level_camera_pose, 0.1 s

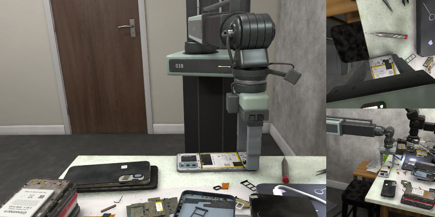R 169 282 549, 0 100 0, -5 0 -100, 75. Camera 303, -2 29 96, 100 5 0
R542570387500600500495500400075

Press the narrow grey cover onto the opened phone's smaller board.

hold
